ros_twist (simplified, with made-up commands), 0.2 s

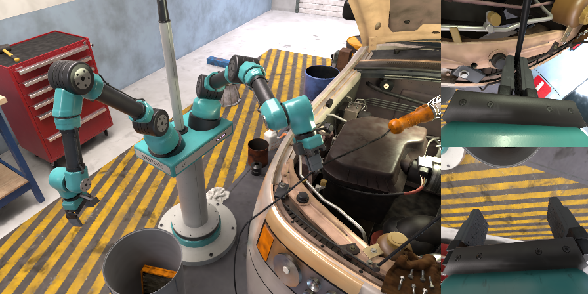R 73 -660 823, 7 5 -100, 51 -86 -1, 94. L 805 -174 1107, 49 -13 -86, 76 -43 49, 6. Camera 1102 -977 1802, -53 61 -60, 78 63 -4

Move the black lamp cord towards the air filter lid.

right_twist: {linear: {x: 0.000, y: 0.000, z: 0.000}, angular: {x: 0.00, y: 0.00, z: 0.00}}
right_gripper: {position: 0.094}
left_twist: {linear: {x: 0.035, y: 0.162, z: -0.042}, angular: {x: 0.00, y: 0.02, z: 0.04}}
left_gripper: {position: 0.006}
